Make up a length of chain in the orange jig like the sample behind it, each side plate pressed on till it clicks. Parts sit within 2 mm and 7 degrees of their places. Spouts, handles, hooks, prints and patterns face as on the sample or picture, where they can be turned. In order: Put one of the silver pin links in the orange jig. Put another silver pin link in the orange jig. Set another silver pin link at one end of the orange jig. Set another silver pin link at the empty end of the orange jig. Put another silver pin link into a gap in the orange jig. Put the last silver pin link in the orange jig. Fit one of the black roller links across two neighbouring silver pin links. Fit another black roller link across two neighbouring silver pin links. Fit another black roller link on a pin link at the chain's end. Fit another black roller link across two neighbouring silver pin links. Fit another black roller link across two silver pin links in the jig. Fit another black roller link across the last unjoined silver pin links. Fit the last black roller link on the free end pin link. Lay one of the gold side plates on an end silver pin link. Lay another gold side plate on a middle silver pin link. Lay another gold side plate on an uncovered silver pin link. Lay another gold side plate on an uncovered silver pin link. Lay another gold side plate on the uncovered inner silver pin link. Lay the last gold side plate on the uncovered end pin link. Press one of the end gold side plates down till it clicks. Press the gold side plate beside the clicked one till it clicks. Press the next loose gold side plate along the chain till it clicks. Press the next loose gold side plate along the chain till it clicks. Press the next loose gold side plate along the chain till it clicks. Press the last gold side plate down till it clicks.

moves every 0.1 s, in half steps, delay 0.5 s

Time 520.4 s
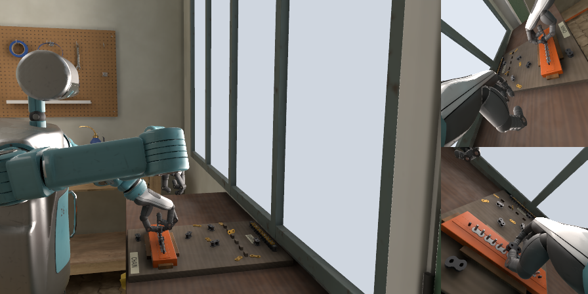C508 R456594513504600507598495520001t518534607i519556608m506544565e468527446 L457583575500600500425500566015t517475606i517432608m506457574e385572618

R500506500
R500508498
R500510500
R500510500m500500501
R500512500
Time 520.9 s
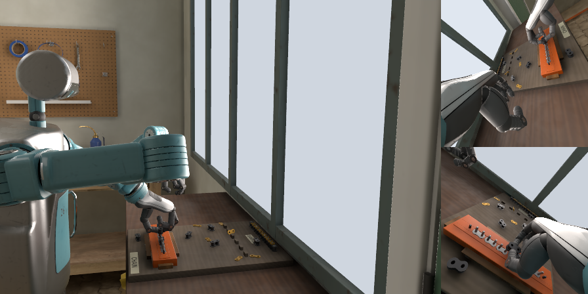C508 R456595513501599515598496521001t518534607i519556608m506544567e469530441 L457583575500600500425500566015t517475606i517432608m506457574e385572618

R500512500
R500512500
R500508500
R500504500
hold
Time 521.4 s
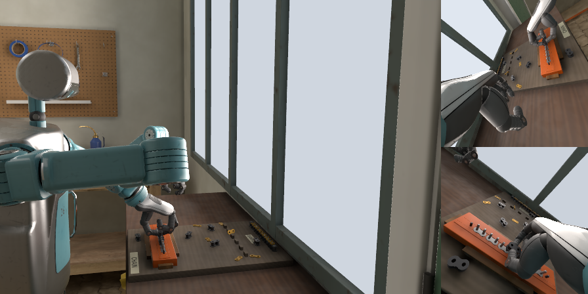C508 R456598513501599515598496521001t518534607i519556608m506544567e469532441 L457583575500600500425500566015t517475606i517432608m506457574e385572618

hold
Ri500498499
Rt500501500i500499500
Rt500499500i500501500
Rt500498500i500502500
Rt500497500i500502499
